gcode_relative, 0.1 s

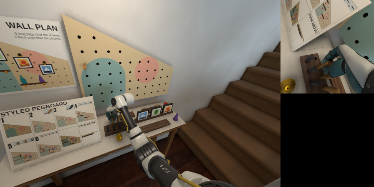R 633 -281 90, 0 0 -100, 87 50 0, 7, tips 15 35 123, 23 57 125, 6 57 124, -10 40 62, -21 40 56. Base. Head -40 26. Camera 124 -62 647, 63 -57 -52, -64 -77 8

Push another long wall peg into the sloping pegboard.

G91 G1 X0.5 Y-0.4 Z9.5 A-0.6 B-0.7 C1.0 S0.0
M100 (ring) 0.1 0.0 -1.7
